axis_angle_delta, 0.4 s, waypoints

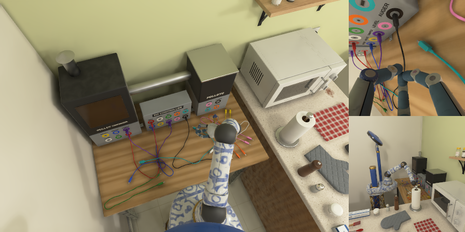R 534 -142 72, 46 63 -62, -58 -32 -75, 4, tips 0 -17 147, -2 1 141, -9 -4 146. Base. Camera 9 180 1335, 47 -15 -87, -32 -95 -1

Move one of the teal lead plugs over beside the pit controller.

position: 0.0 1.7 2.5; rotation: 0.70 0.54 -0.47 25.9; gripper: 0.1; thumb: 0.0 0.0 0.0; index: 0.5 0.0 0.2; middle: 1.4 0.3 -0.5
base: 0.0 0.0 0.0
